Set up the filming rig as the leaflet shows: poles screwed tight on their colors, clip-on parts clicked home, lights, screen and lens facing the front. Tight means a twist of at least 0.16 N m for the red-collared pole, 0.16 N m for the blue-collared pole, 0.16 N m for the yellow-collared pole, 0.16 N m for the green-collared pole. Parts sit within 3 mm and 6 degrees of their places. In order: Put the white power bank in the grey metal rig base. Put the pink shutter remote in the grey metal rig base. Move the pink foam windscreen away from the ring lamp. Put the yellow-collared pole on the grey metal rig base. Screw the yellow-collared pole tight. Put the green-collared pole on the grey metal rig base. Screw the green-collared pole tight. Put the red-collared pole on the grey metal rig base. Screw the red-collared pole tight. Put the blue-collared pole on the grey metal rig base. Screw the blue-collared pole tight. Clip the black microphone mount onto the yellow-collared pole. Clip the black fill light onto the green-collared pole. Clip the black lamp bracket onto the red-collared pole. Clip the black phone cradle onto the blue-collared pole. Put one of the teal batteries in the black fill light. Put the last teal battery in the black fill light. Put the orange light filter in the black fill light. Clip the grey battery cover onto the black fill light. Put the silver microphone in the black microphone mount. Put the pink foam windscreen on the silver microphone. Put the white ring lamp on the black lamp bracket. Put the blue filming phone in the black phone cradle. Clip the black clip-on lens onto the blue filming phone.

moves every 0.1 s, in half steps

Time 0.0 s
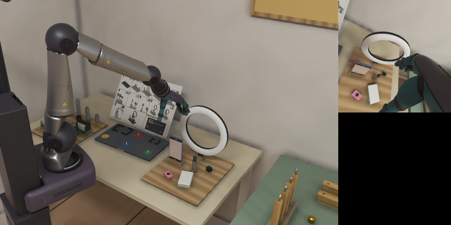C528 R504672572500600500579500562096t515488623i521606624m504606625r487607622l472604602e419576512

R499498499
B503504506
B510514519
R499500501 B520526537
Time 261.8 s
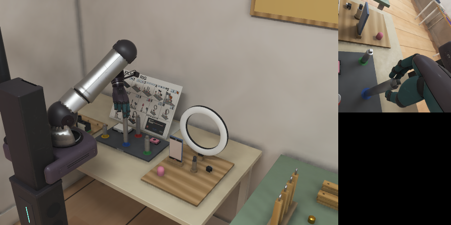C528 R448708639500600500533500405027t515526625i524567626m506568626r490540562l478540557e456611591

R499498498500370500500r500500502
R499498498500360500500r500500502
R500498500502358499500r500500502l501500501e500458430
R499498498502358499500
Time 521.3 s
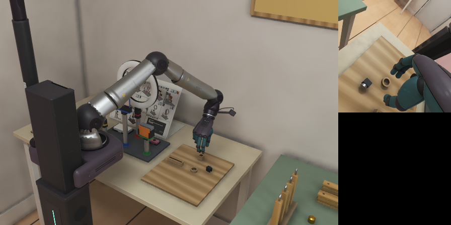C528 R545726591500600500446500416045t515517624i523577625m506577625r490540566l479539560e489625592

R532556470500538500500
R528554476500530500500
R525550483502522499500
R517542489502514499500
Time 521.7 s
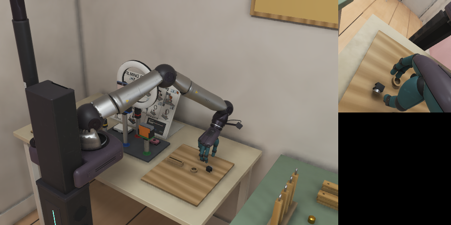C528 R551736587500600499431499428045t515517624i523577625m506577625r490540566l479539560e497637589

R510534493502508499500
R503522496
hold
hold
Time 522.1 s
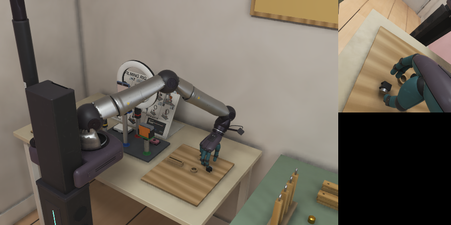C528 R552741586500600500428500430045t515517624i523577625m506577625r490540566l479539560e499641588

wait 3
R498498501
R496498502
hold
hold
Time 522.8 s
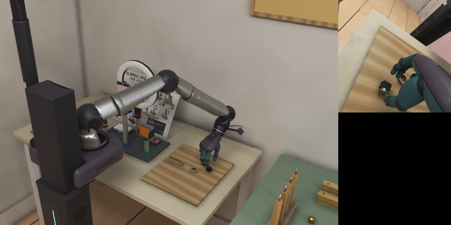C528 R552741587500600500428500430045t515517624i523577625m506577625r490540566l479539560e499641588

R497498499
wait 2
R497510499
R497522499
R497534499
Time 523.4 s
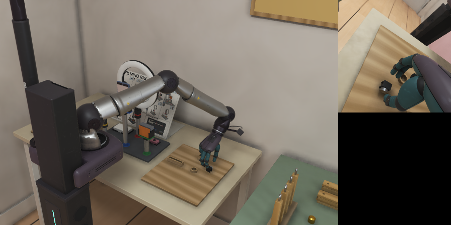C528 R552742587500600500428500430045t515517624i523577625m506577625r490540566l479539560e499642588

R499538498
R499534498
R499526498
R497516499
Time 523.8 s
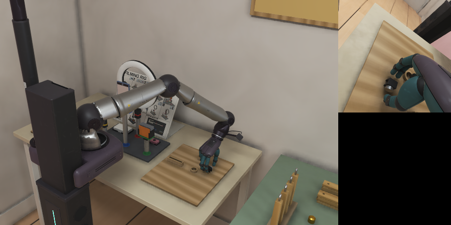C528 R552748586500600500428500430045t515517624i523577625m506577625r490540566l479539560e500647588

hold
hold
Rt500506500i500495500m500495500
hold
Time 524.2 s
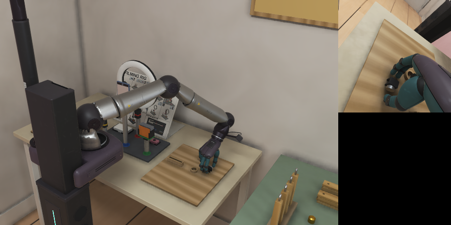C528 R552749587500600500428500430043t515518625i523576625m506576625r490540566l479539560e500647588

Rt500506500i500495500m500495500
Rt500505500i500495500m500495500
Rt500504500i500495500m500495500
Rt500504500i500495500m500495500
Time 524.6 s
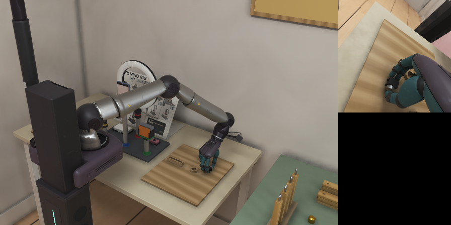C528 R552749587500600500428500430030t515524625i523570625m506570625r490540566l479539560e500647588

Rt500504500i500495500m500495500
Rt500505500i500495500m500495500
Rt499500500i500494500m500495500
Rt500506498i500498499m500498499
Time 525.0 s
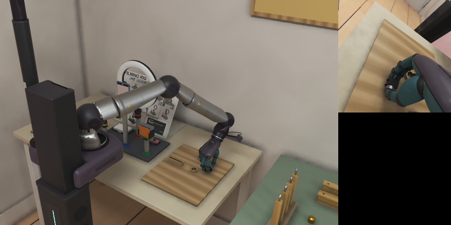C528 R552749587500600500428500430023t515527625i524564626m506564626r490540566l479539560e500647588

Rt501515495i499495498m500495497r500501498l501501498
Rt503525492i499492497m499492496r500500497
Ri498489497m499490496r500500497l501500497
R499494498t502522493i498488496m499489495r500500497l500500497
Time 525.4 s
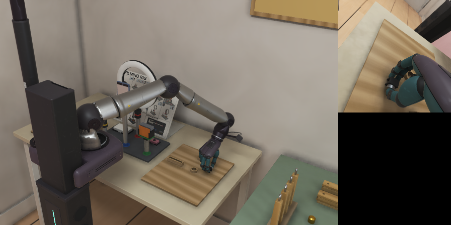C528 R552749587500600500428500430020t516530624i524565626m506565625r490540563l479539557e500647588

R499488498r500500497
R499480498r500500497l500500498
R497474499m500490496r500500497l501501498
R498468501
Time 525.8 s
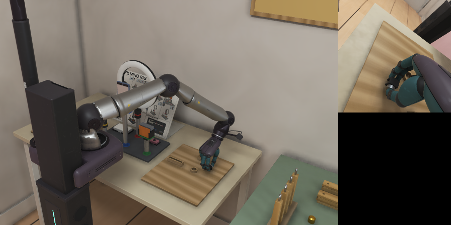C528 R552747586500600500428500430020t515529624i523564625m506564625r490540559l479540554e500646588

R498466501r500501497l500501498
R497468499
R499474498
R499484498r499501499l500501499
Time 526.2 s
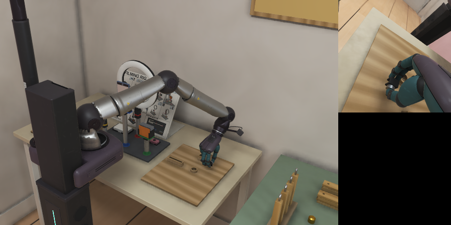C528 R552742587500600500428500430020t515529624i523564625m506564625r490541557l479541552e499642588

hold
hold
R497498499r500502499l500500499
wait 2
R497480499e500488496
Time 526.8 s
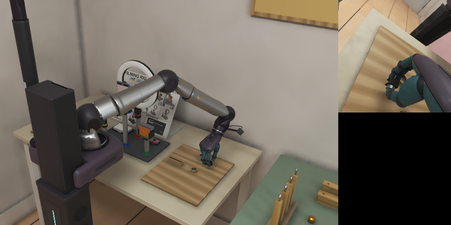C528 R552741586500600500428500430020t515529624i523564625m506564625r490543556l478542551e499641588

R496458500499498498500e496472497
R490434503499494498500
R483418506500490500500
R472404512500484500500
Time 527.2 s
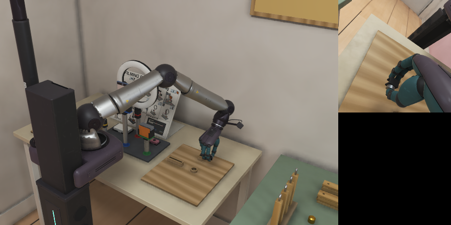C528 R550732587500600500430500428020t515529624i523564625m506564625r490543556l478542551e496633588

R462396517498476501500
R450396521498468501500
R445404524498464501500
R441414526500458500500
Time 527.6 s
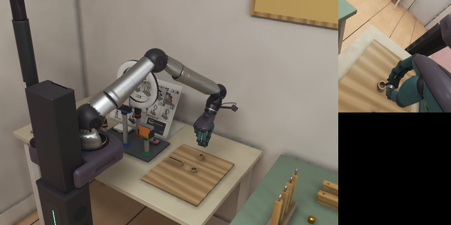C528 R543715591500600500443500418020t515529624i523564625m506564625r490543556l478542551e485617590

R439422527500454500500e425418498
R438430528500452500500
R439436527498450501500
R440442528498448501500
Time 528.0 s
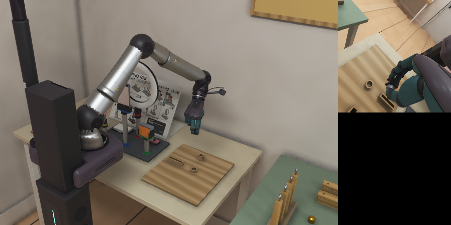C528 R533702596501600500469500405020t515529624i523564625m506564625r490543556l478542551e472603590

R439446527498446501500
R441450526500444500500
R441454526500444500500
R443458525500442500500
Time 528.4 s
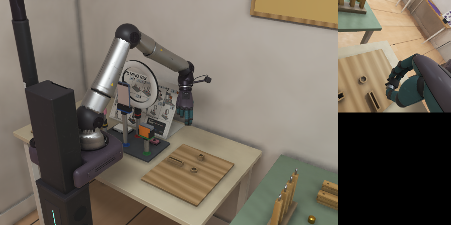C528 R523693600501600500501500400020t515529624i523564625m506564625r490543556l478542551e459593586

R443460525500442500500
R445462524500442500500
R445462524500442500500
R445464524500442500500
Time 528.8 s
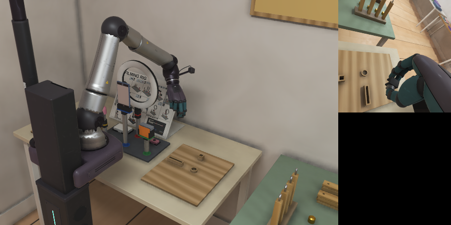C528 R513687605501600500536500407020t515529624i523564625m506564625r490543556l478542551e448585580

R447466523500440500500
R447468523500440500500
R447470523500440500500
R447470523502440499500
